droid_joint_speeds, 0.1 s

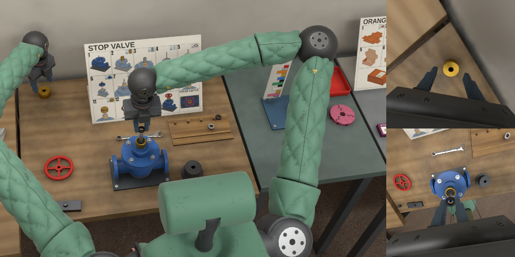R joints 125 27 -110 121 -64 73 88, 578 21 1038, -1 0 -100, -7 -100 0, 21. L joints 99 31 -113 63 -76 77 -114, 1004 291 841, 1 0 -100, 59 -80 0, 62. Torso joints 553. Base. Camera -459 309 2437, 56 -25 -79, -29 -95 10

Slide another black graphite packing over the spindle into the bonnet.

[-0.07, -0.01, -0.06, 0.04, -0.11, -0.07, 0.05, 0.88, 0.00, 0.00, 0.00, 0.00, 0.00, 0.00, 0.00, 0.44, 0.000, 0.000, 0.000, 0.00]
